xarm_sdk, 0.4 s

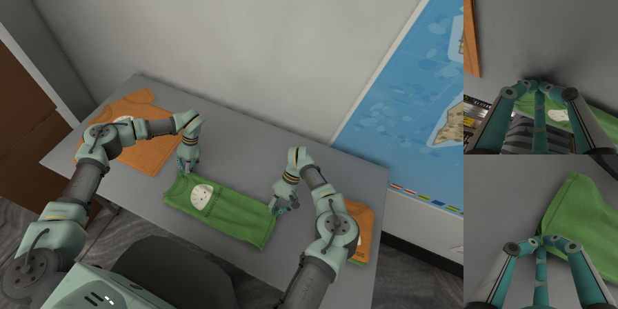R 511 -171 23, -50 0 -87, 1 100 0, 3, tips 0 -6 148, 10 6 147, -9 6 146. L 511 214 25, -34 0 -94, 81 -50 -30, 4, tips 0 6 147, 10 -7 148, -9 -8 146. Base. Camera 160 -128 888, 49 21 -85, 43 -90 3
right.set_servo_cartesian([510.7, -170.6, 23.4, -179.8, -30.1, 179.5])
right.set_gripper_position(16)
right.move_thumb(0.0, -5.8, 147.5)
right.move_index(9.7, 6.5, 147.1)
right.move_middle(-8.7, 6.2, 146.4)
left.set_servo_cartesian([510.8, 214.3, 25.1, -162.5, 9.7, 61.2])
left.set_gripper_position(21)
left.move_thumb(0.0, 5.6, 146.9)
left.move_index(9.7, -6.9, 147.7)
left.move_middle(-9.1, -7.6, 146.2)
base.move(0.0, 0.0, 0.0)

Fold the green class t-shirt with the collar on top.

right.set_servo_cartesian([512.9, -170.7, 27.9, -179.8, -30.1, 179.5])
right.set_gripper_position(311)
right.move_thumb(0.0, -32.7, 146.0)
right.move_index(31.5, 17.8, 146.6)
right.move_middle(-31.7, 18.1, 146.7)
left.set_servo_cartesian([512.9, 214.6, 29.5, -162.4, 9.7, 61.2])
left.set_gripper_position(314)
left.move_thumb(0.0, 33.6, 146.0)
left.move_index(31.0, -17.8, 146.2)
left.move_middle(-31.4, -17.8, 146.3)
